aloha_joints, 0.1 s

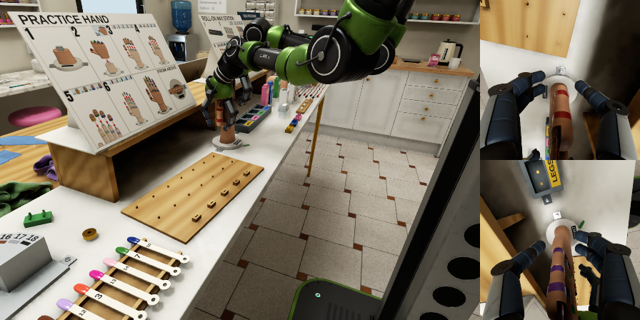R joints -7 7 96 -12 -64 -162, 576 -181 155, 1 0 -100, -99 16 -1, 45, tips 0 -31 146, 12 31 147, -12 31 147. L joints -33 20 69 -25 -57 -138, 576 -56 104, 0 0 -100, 100 1 0, 45, tips 0 32 146, 12 -30 146, -12 -30 146. Torso joints 814. Base. Camera 171 727 433, 34 -82 -46, -92 -40 4
[-0.581, 0.353, 1.211, -0.444, -1.003, -2.414, 0.36, 0.000, 0.032, 0.146, 0.012, -0.030, 0.146, -0.012, -0.030, 0.146, -0.121, 0.123, 1.671, -0.204, -1.111, -2.832, 0.36, 0.000, -0.031, 0.146, 0.012, 0.031, 0.147, -0.012, 0.031, 0.147, 0.814, 0.000, 0.000, 0.000]

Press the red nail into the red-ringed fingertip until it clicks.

[-0.582, 0.355, 1.184, -0.455, -0.980, -2.394, 0.36, 0.000, 0.032, 0.146, 0.012, -0.031, 0.146, -0.012, -0.030, 0.146, -0.123, 0.123, 1.649, -0.211, -1.104, -2.829, 0.36, 0.000, -0.031, 0.146, 0.012, 0.030, 0.147, -0.012, 0.030, 0.147, 0.814, 0.000, 0.000, 0.000]
